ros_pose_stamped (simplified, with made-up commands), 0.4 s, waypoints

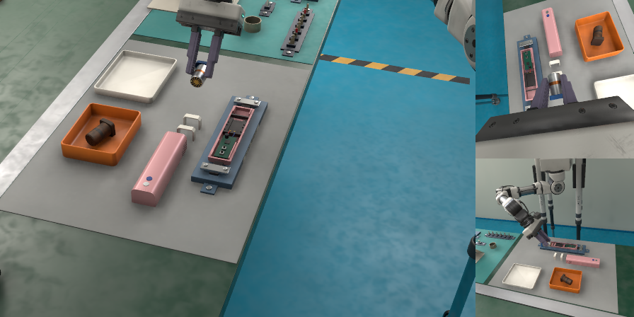R 742 38 101, 7 62 -78, 100 -9 2, 23. Base. Camera 493 1120 792, 12 -77 -63, -98 -18 3
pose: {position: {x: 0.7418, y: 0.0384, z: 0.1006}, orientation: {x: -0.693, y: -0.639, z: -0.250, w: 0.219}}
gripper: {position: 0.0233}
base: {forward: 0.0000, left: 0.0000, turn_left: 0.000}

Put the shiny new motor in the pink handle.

pose: {position: {x: 0.6736, y: 0.0776, z: 0.0892}, orientation: {x: -0.692, y: -0.637, z: -0.251, w: 0.228}}
gripper: {position: 0.0152}
base: {forward: -0.0001, left: 0.0002, turn_left: 0.000}
